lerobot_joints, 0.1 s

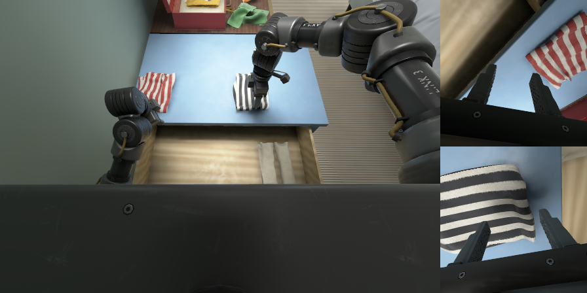R joints 85 10 -114 64 -63 4 56, 614 -151 872, 5 0 -100, -100 0 -5, 73. L joints 10 11 -19 121 30 -105 -67, 495 240 912, 41 -4 -91, 79 51 34, 50. Torso joints 816. Base. Head 0 66. Camera 109 0 1488, 41 0 -91, 0 -100 0
{"right_j1.pos": 84.5, "right_j2.pos": 10.2, "right_j3.pos": -114.4, "right_j4.pos": 63.8, "right_j5.pos": -63.1, "right_j6.pos": 3.6, "right_j7.pos": 56.5, "right_grip.pos": 66, "left_j1.pos": 10.3, "left_j2.pos": 11.3, "left_j3.pos": -19.1, "left_j4.pos": 121.4, "left_j5.pos": 30.1, "left_j6.pos": -105.5, "left_j7.pos": -67.4, "left_grip.pos": 45, "t1.pos": 815.9, "forward.pos": 0.0, "left.pos": 0.0, "turn_left.pos": 0.0, "pan.pos": -0.1, "tilt.pos": 66.1}

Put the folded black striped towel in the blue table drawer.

{"right_j1.pos": 84.5, "right_j2.pos": 10.4, "right_j3.pos": -114.4, "right_j4.pos": 64.2, "right_j5.pos": -63.0, "right_j6.pos": 3.1, "right_j7.pos": 56.7, "right_grip.pos": 66, "left_j1.pos": 10.2, "left_j2.pos": 11.2, "left_j3.pos": -19.0, "left_j4.pos": 121.3, "left_j5.pos": 30.2, "left_j6.pos": -105.5, "left_j7.pos": -67.5, "left_grip.pos": 45, "t1.pos": 815.9, "forward.pos": -0.1, "left.pos": 0.0, "turn_left.pos": 0.0, "pan.pos": -0.1, "tilt.pos": 66.1}
